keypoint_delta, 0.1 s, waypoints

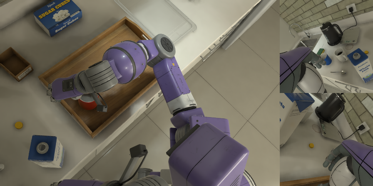R -102 812 291, -2 98 17, -99 0 -13, 40, tips 15 20 124, 21 74 125, 4 74 125, -13 75 122. L -29 600 2, 0 100 0, 100 0 0, 96, tips 15 12 123, 21 -106 124, 4 -106 125, -13 -107 122. Camera 1868, 16 92 37, 99 -17 0

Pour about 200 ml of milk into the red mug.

R483492506517503451498503451t500496500i500503500m500503500r500504500 L500500500
